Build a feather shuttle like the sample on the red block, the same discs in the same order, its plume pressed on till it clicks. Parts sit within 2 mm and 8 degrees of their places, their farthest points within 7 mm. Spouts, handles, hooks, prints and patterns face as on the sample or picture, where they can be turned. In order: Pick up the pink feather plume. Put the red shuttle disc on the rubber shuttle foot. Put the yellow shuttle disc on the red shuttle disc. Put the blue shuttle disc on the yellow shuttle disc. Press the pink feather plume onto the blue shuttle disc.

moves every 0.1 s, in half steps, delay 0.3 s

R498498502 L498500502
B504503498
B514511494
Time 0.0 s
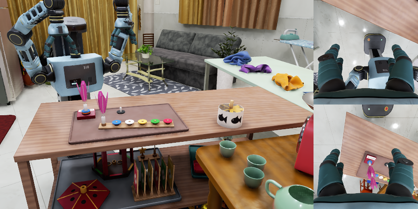C522 R387557542500600500583500556112t519434631i519566631m481566631r481434631e327540571 L454554601500600500417500444112t519566631i519434631m481434631r481566631e449537667

B527521490
B535528487
B536528486
B529523489
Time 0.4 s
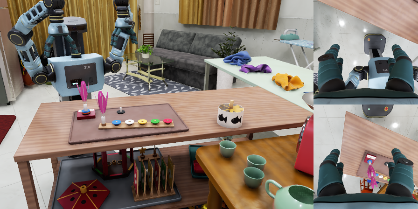C522 R390557540501600500584500555112t519434631i519566631m481566631r481434631e333540570 L458553598501600500416501445112t519566631i519434631m481434631r481566631e456537663

B517513494
hold
hold
hold
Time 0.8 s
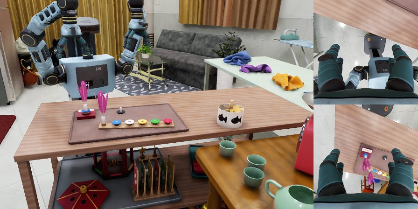C522 R406558533499600500585501552112t519434631i519566631m481566631r481434631e345540566 L475555589499600501415500448112t519566631i519434631m481434631r481566631e472537656

hold
hold
hold
hold
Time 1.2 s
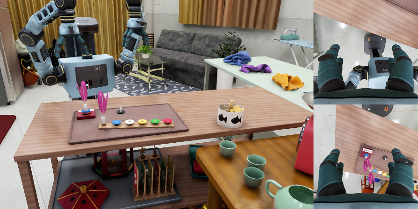C522 R403557534500600500585500552112t519434631i519566631m481566631r481434631e345540566 L472554590500600500415500448112t519566631i519434631m481434631r481566631e471537656

hold
R498500502 L498498502
hold
hold
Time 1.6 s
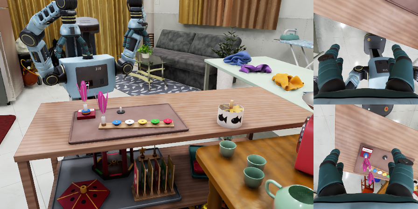C522 R403557534500600500585500552112t519434631i519566631m481566631r481434631e345540566 L473554589500600500415500448112t519566631i519434631m481434631r481566631e471537656

hold
hold
hold
hold
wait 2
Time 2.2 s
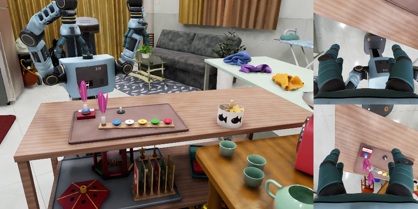C522 R403557534500600500585500552112t519434631i519566631m481566631r481434631e345540566 L473554589500600500415500448112t519566631i519434631m481434631r481566631e471537656

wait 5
R497502490498494496500t500512500i500488500m500488500r500512500 Lt500488500i500512500m500512500r500488500
R495504474495488493500e487514475
R489510445492478487500t500511500i500489500m500489500r500511500 Lt500489500i500511500m500511500r500489500
R488516417490472481500t500510499i500490499m500490499r500510499 Lt500489499i500510499m500510499r500490499
R487524393487468477500t500511500i500490500m500490500r500510500 Lt500489498i500511500m500511500r500489500
R489532378485464476500t500511500i500489500m500489500r500511500 Lt500489492i500511495m500511495r500489495
R492542372483464476500t500512500i500489500m500489500r500511500 Lt500485484i500512488m500512488r500488488
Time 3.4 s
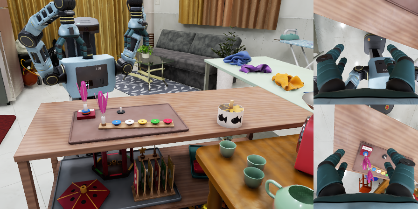C522 R403558529505600498581498559090t519447631i519554632m481554632r481446632e342543561 L473554589500600500415500448091t519553631i519446631m481446631r481554631e471537656

R496550370483464476500t500511500i500489500m500489500r500511500 Lt500485483i500517482m500517482r500483482
R502558373483464478500t500512500i500489500m500489500r500511500 Lt500488487i500514484m500514484r500486484
R509564376483464478500t500512500i500489500m500489500r500511500 Lt500495495i500511488m500511488r500489488
R515572381483464476500t500505500i500488500m500488500r500512500 Lt500497497i500504495m500504495r500496495
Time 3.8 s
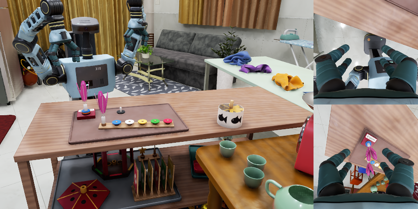C522 R402564509519598493567492574064t519461631i519541631m481541631r481459631e339549553 L473554589500600500415500448059t519535620i519460625m481460625r481540625e471537656

R522578386483464476500t500504500i500495500m500495500r500505500 Li500502497m500502497r500497497
R529586396483464476500t500501500 Lt500497499i500503499m500503499r500497499
R539594406483466476500t500508499i500492498m500491498r500509498 Lt500493497i500510496m500510496r500490496
R549604423483466476500t500501499i500498499m500498499r500502499 Lt500498499i500504499m500504499r500496499
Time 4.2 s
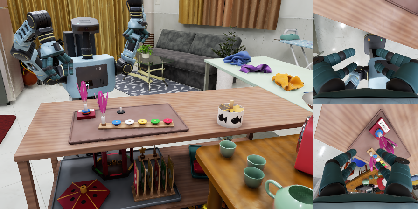C522 R404574489533594491550491586040t519473631i519529632m481529632r481471632e341557545 L473554589500600500415500448037t519527611i519473611m481473611r481527611e471537656

R560610444483466476500i500498500m500498500r500502500 Lt500502500i500498500m500498500r500502500
R567610475483464476500t500498500
R573606507485464476500e481548478
R571590537487470479500
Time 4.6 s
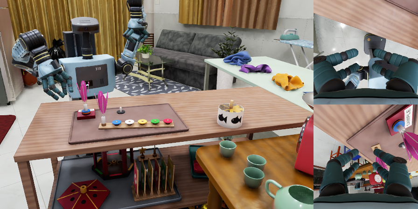C522 R411589474547588491530493595031t519477631i519524631m481524631r481476631e344568538 L473554589500600500415500448027t519522609i519479609m481479609r481521609e471537656

R564570557490476483500
R550546558493484489500
R534528550
R521516536
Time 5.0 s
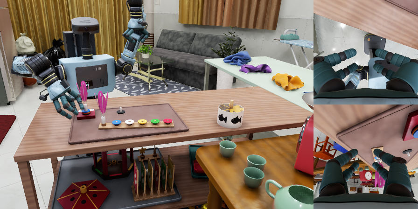C522 R422606475558581494512498599033t519475631i519525631m481525631r481475631e340574535 L473554589500600500415500448034t519525610i519475610m481475610r481525610e471537656

R513510527
hold
R503502510
hold
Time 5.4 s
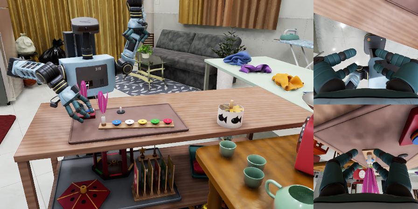C522 R428611482561579495507501600033t519475631i519525631m481525631r481475631e337575535 L473554589500600500415500448034t519525610i519475610m481475610r481525610e471537656

hold
hold
hold
hold
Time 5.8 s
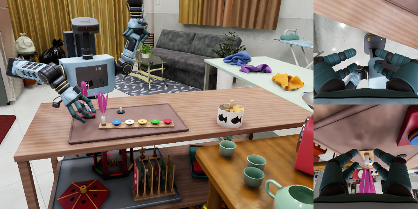C522 R429611483561579496506500600033t519475631i519525631m481525631r481475631e337575535 L473554589500600500415500448034t519525610i519475610m481475610r481525610e471537656

R500498504 L499500504
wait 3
R498498502
hold
hold
R513498504
R527498505
R543500505
R553504503
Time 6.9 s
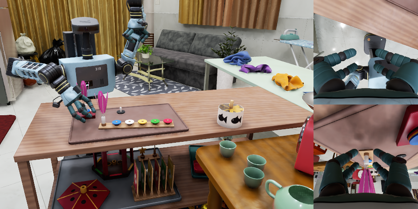C522 R429611483561579496506500600033t519475631i519525631m481525631r481475631e337574535 L473554589500600500415500448034t519525610i519475610m481475610r481525610e471537656

R551504502
R542504501
R526502501
hold
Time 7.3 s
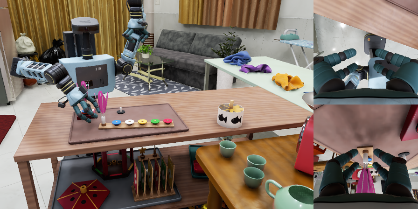C522 R436612484561579496506500600033t519475631i519525631m481525631r481475631e344575534 L473554589500600500415500448034t519525610i519475610m481475610r481525610e471537656

R504498501
hold
hold
hold
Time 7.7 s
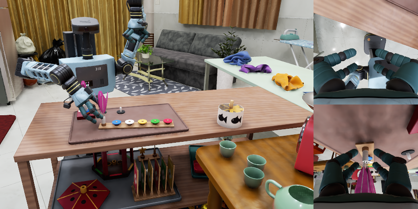C522 R440612483561579496506500600033t519475631i519525631m481525631r481475631e347575534 L473554589500600500415500448034t519525610i519475610m481475610r481525610e471537656

Rt500504501i500495500m500495500r500505500
hold
Rt500505500i500495500m500495500r500505500
Rt500506500i500495500m500495500r500505500
Rt500506500i500495500m500495500r500505500
Rt500506500i500495500m500495500r500505500
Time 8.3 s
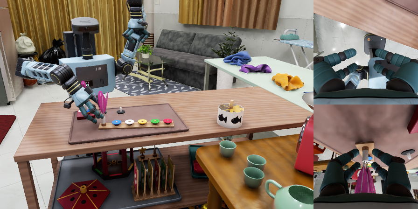C522 R440612483561579496506500600025t519479631i519521631m481520631r481480631e347575534 L473554589500600500415500448034t519525610i519475610m481475610r481525610e471537656

Rt500506500i500495500m500495500r500505500
Rt500506500i500495500m500495500r500505500
Rt500506500i500495500m500495500r500505500
Rt500506500i500495500m500494500r500506500
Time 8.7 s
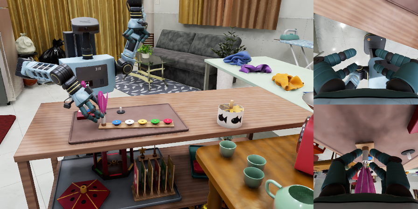C522 R440612483561579496506500600012t519487631i519515631m481515631r481485631e347575534 L473554589500600500415500448034t519525610i519475610m481475610r481525610e471537656

Rt500506500i500495500m500494500r500506500
Ri500495500m500500499r500501500
Ri500495500m500500499r500500499
Rt500504498i500495498m500492497r500508497
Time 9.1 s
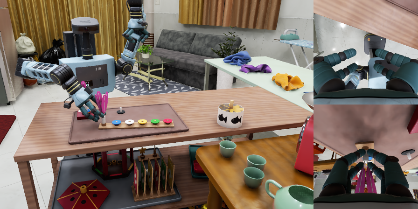C522 R440612483561579496506500600000t519494632i519509631m481511632r481489632e347575534 L473554589500600500415500448034t519525610i519475610m481475610r481525610e471537656

R498494502i500495497
R498482502i500495497m500491498r500509497
R498470502t500504498
R500458502m500492497
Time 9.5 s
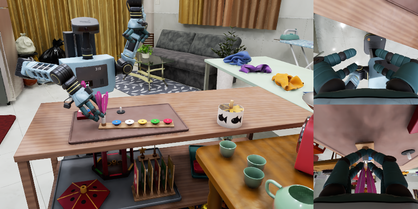C522 R440612483561579496506500600000t519496631i519508632m481510632r481489632e347575534 L473554589500600500415500448034t519525610i519475610m481475610r481525610e471537656

R500446504
R501432506t500503499
R503414512i500495498
R507396521
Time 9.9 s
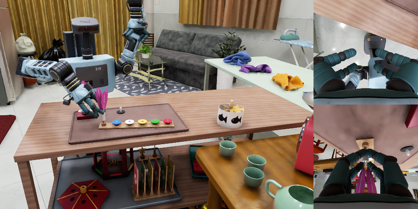C522 R440606483561579496506500600000t519496631i519508631m481510632r481489632e348573535 L473554589500600500415500448034t519525610i519475610m481475610r481525610e471537656

R515384536t500503498
R521382554i500496498
R529390571t500502498
R535402586
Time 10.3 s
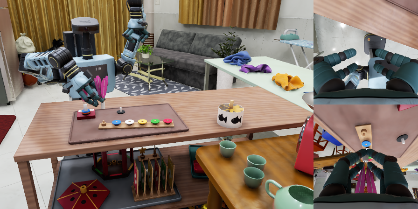C522 R441591486561579496506500600000t519496631i519508631m481510632r481489632e352568538 L473554589500600500415500448034t519525610i519475610m481475610r481525610e471537656

R541418600e513450537
R546436611
R549450617
R550464623
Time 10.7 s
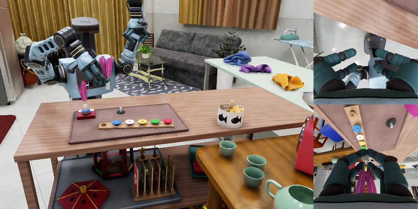C522 R446575498561579496507501600000t519495630i519508631m481510632r481489632e356561543 L473554589500600500415500448034t519525610i519475610m481475610r481525610e471537656

R549474621
R547484615
R538490598
R527496573
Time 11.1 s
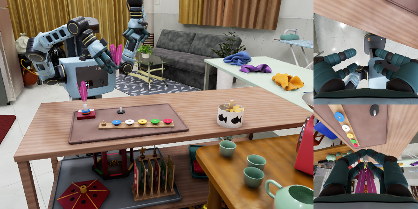C522 R455568517561579495507501600000t519495630i519508631m481510632r481489632e356554549 L473554590500600500415500448034t519525610i519475610m481475610r481525610e471537656

R516498546
Rt500502499i500497498
hold
hold
